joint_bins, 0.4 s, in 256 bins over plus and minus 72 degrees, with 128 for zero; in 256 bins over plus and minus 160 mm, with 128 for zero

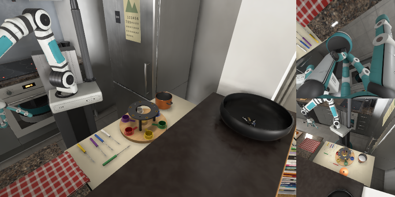R joints 44 -1 117 1 66 114, 355 -281 298, -1 4 -100, -93 -36 0, 1, tips 0 -6 146, 103 -34 137, 9 5 147, -4 7 151, -102 -33 137. Torso joints 673. Base. Camera 1157 44 809, -73 40 -55, 47 88 0

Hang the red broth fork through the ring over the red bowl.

116 124 133 128 129 93 64 128 115 128 134 126 123 134 138 128 119 140 125 122 126 123 128 128 128 128
